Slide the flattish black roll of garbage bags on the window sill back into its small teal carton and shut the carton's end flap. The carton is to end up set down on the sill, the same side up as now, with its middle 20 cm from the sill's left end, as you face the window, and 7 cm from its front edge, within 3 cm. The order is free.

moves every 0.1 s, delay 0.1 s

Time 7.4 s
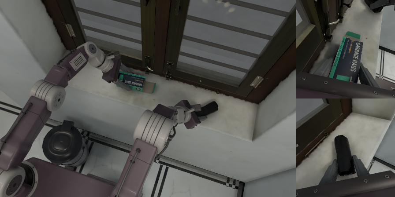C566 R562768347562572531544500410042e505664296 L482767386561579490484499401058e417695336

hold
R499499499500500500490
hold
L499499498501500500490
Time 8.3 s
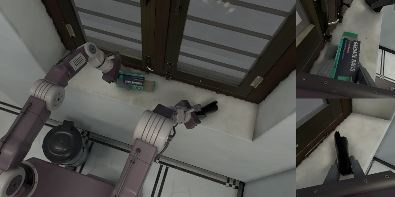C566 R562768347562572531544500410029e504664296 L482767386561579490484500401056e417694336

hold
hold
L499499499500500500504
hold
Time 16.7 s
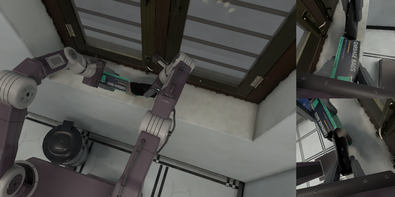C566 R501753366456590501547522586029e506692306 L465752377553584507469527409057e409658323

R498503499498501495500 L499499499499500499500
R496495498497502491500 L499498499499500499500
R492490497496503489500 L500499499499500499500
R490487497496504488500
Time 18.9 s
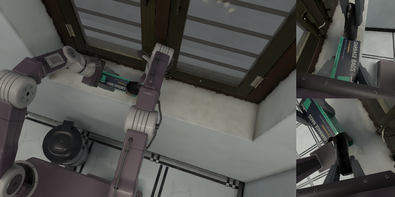C566 R497749366477597496556517581029e495678306 L465752377555584505470526408057e409659324

R489478499505492495500 L501498496491502491500
R491480500506490501500 L501497496488503489500
R493484501506490505500 L502496496487503487500
R494488502505492507500 L503497496487502486500
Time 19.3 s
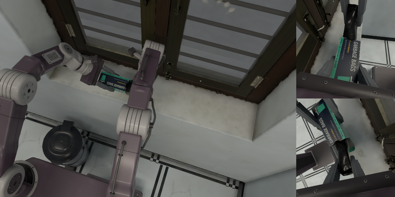C566 R492740366481598501546508588029e492669303 L465751376565576491469516406057e406667331

R492492502506493504500 L503497497490502484500
R488493502508494500500 L503496497493502482500
R484494502508494497500 L502495497494502482500
R483494502506495495500 L501495497494502482500
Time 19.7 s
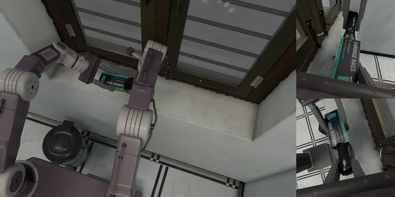C566 R489738368477597509537500593029e490662299 L467749375580556479469510406057e401678337

R484496502504497493500 L502495497494502481500
R485497503502498490500 L503495498494502481500
R486496502499498487500 L503495498494502482500
R487494502498499486500 L501495498495501483500
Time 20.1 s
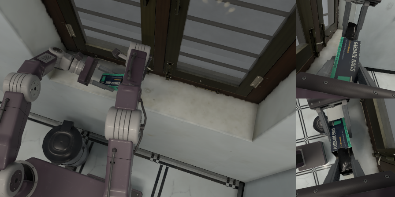C566 R482736370489599512532492595029e482659298 L468747375591531473468510406057e398693341

R492496500499500490500 L500497497497501489500
hold
L501499498500500499500
hold
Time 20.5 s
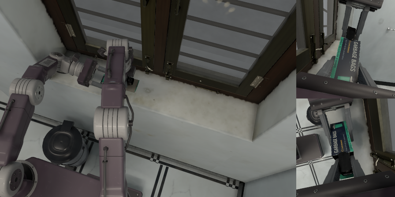C566 R479735370501599511530490595029e478660299 L467747375594517470468511406057e397700341

hold
hold
hold
R500499499 L501498498
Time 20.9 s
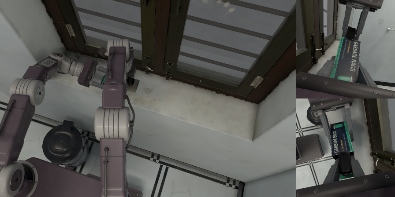C566 R479735370500599511530490595029e478660299 L468747375594517471469511406057e397700341

R501499499 L502498498
hold
R500499499500500500500
hold
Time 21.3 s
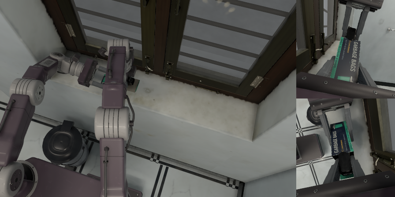C566 R479735370501599511530490595029e478660299 L468747375594517471469510406057e397700341

hold
hold
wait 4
R501498498500500500510
R502497497501500500539
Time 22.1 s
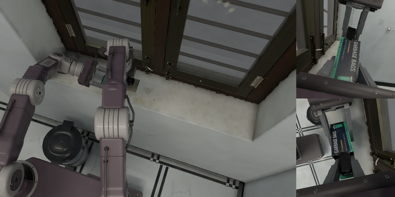C566 R479735370501599510531490595029e478660299 L468746375594517471469510406057e397700341

hold
hold
hold
R501499498500500501500
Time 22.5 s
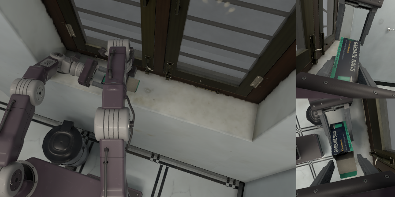C566 R479734370501599511531489595068e478659298 L468746375594517471468511406057e398700341

R503496497502499507500
R506493495504498512500
R509491494505498515500
R509490495505499516500
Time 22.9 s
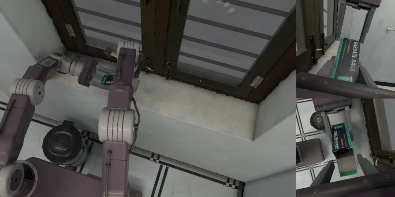C566 R481732369486598516530489595068e484655295 L468747375594517470468511406057e397700341

R508490495505499516500
R507491495505498516500
R507491495505498515500
R507491495505498515500
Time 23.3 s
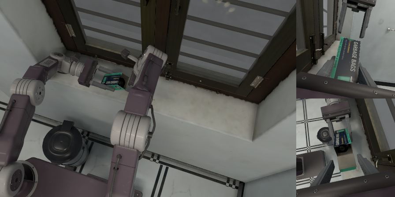C566 R485728367463590522530489595068e493653292 L468747375594517471469511406057e397700341

R507491495504498516500
R507492495504498516460
R506494496505498515460
R504496497504499513460
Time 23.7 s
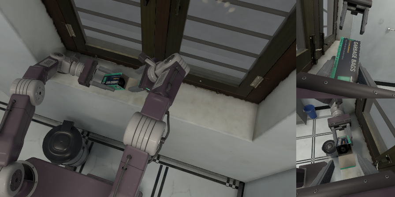C566 R488725366443578527530489595041e501656291 L468747375594517471469511406057e397700341

R502498498502499508482
hold
hold
hold
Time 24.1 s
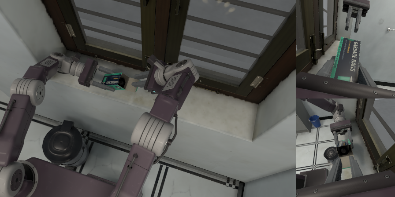C566 R488725366438573528530490595023e503658291 L468747375594517471469511406057e397700341

hold
hold
R503502498505495500497 L500500499501500503500
R505505497510490499496 L499500499501499505500
R507506497512487499500 L499500498502499506500
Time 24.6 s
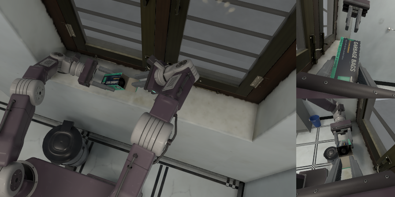C566 R489726366437572528525485596023e505659291 L468747375594520471468510406057e398697341

R507506497512487498500 L500500498502500505500
R506506497512488497500 L500501499502500505500
R506506497513488496496 L499501499502499506500
R506507497513488496500 L499500499502499506500
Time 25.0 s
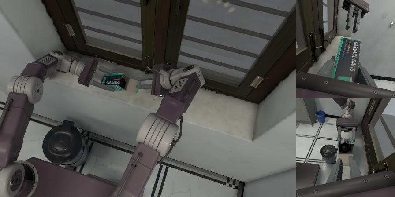C566 R492729365434569529506467594015e508661292 L468747375592528473469511406057e398692341

R506509497512488497500 L499500499502500506500
R506511498512488497500 L499500499502500506500
R506512499512488497497 L499500499502499506500
R506512499513488497500 L499500499502499505500
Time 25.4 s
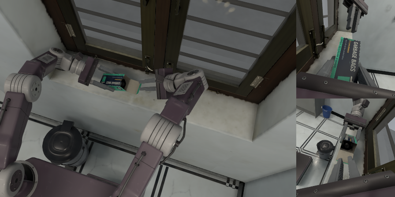C566 R495733364432567529487450586012e511666293 L468748375589537474468510406057e399686339

R506512498513489497500 L499501499502499505500
R505512498513489497500 L499501499502500506500
R504513498513489497497 L499500499502500506500
R503513499513489497500 L499500500502499506500
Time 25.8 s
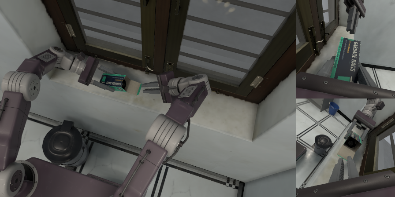C566 R498739364429564530471435571009e514671295 L468749375586545476468510406057e400682338

R503513500513490497500 L499500499502499506500
R502514500513490497500 L499500499502500505500
R501514500514489497500 L498500499502500505500
R500514500514489497500 L498500499501499505500
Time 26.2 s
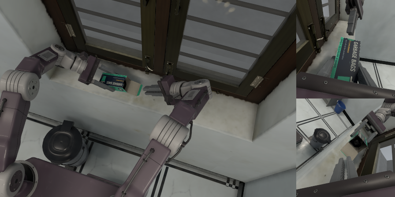C566 R499745364427561530458425551009e516677296 L467749375583552478468511406057e401678337

R499514500514490497500 L499500499501499505500
R499515501514490497500 L499500499502500505500
R498515501514490497500 L499500499502500505500
R493516503514490498500 L499500499502499506500
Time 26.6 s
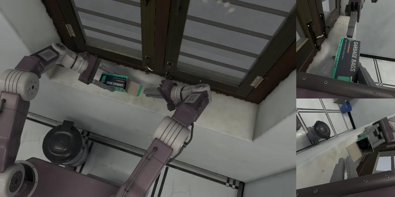C566 R499752365425558531448419527009e518684297 L467750375578559480468510406057e403675335

R488517505513491499500 L498500500502499506500
R484515506508495499500
R483509505503499498500
R489496501498501492500
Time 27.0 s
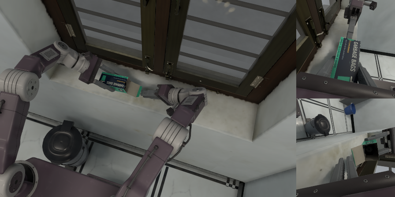C566 R494759368422555531445417508009e516689300 L467750375575564482469510406057e403673334

R497483498495502486500
R501477496495502483500
R499476496495502483500
R494477497494502484500
